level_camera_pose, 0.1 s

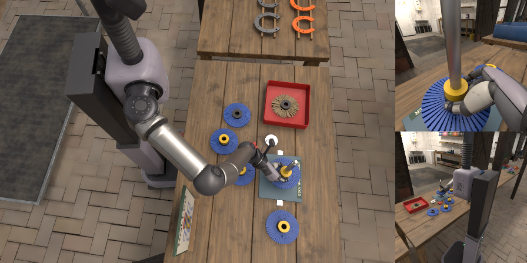R 270 1049 234, 73 66 16, 22 0 -98, 27, tips 14 12 104, 12 65 105, 6 37 53, -9 36 46. Base. Camera 1141, -7 92 37, 100 8 0
R567762309573566516522500402027t500500500i500500500m500500500r500500500 B500500500

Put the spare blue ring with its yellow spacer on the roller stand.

R567771309573566516522500402012t500516498i502484497
